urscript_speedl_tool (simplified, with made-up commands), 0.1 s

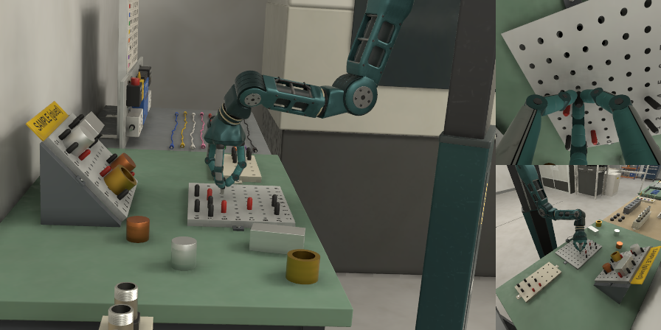R -34 442 1602, 0 100 0, 73 0 -68, 6, tips 0 -11 152, 11 6 151, -9 5 152. Base. Camera 499, 1 24 97, 100 -6 0

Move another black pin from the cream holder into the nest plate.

speedl(in_tool([-0.002, -0.013, 0.019, 0.00, 0.00, 0.00]), a=5)
rq_move(255)
set_thumb([0.000, 0.000, 0.000])
set_index([0.000, 0.000, 0.000])
set_middle([0.000, 0.000, 0.000])
set_base([0.000, 0.000, 0.00])
